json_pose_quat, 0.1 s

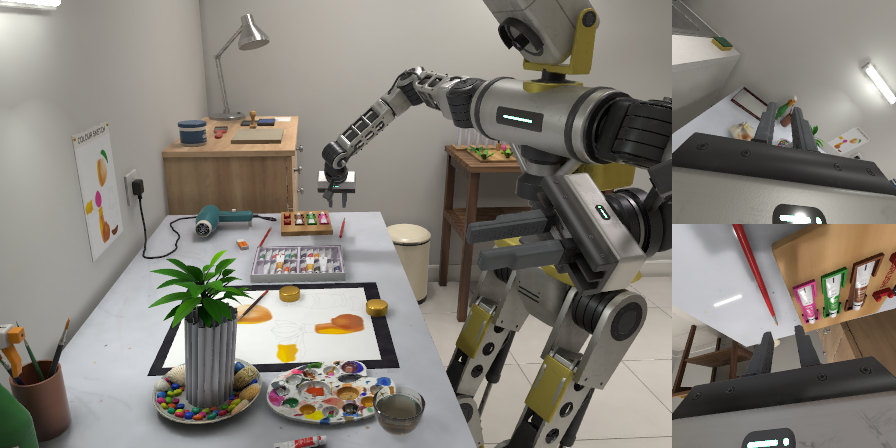R 172 -676 80, -24 -49 -84, 89 -45 1, 30. L 497 396 386, 96 -28 -10, -20 -86 47, 22. Base. Camera 812 762 572, -38 -86 -34, -91 40 0
{"right": {"position": [0.172, -0.676, 0.080], "rotation": [0.153, 0.817, 0.500, -0.243], "gripper": 0.030}, "left": {"position": [0.497, 0.396, 0.386], "rotation": [0.255, 0.736, 0.079, 0.622], "gripper": 0.022}, "base": [0.000, 0.000, 0.000]}

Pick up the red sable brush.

{"right": {"position": [0.159, -0.667, 0.076], "rotation": [0.165, 0.814, 0.483, -0.277]}}
